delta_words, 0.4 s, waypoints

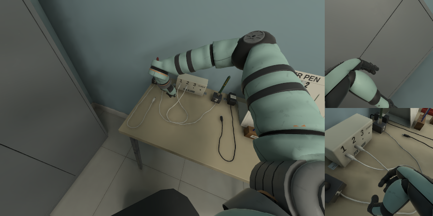R 56 431 482, -23 81 53, 85 44 -31, 12, tips 14 22 91, 15 57 91, 5 37 61. L -373 -31 127, 12 7 99, 99 4 -12, 81, tips 13 10 103, 18 -89 104, 3 -89 105. Base. Head -24 39. Camera 1307, 6 76 65, 100 -8 0

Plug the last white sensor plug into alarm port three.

R left 82 down 24 near 32 tipnear 1 ccw 2 tipright 6 open 1t500500500i500500500m500500501 L left 1 near 1 tipaway 0 B500500500
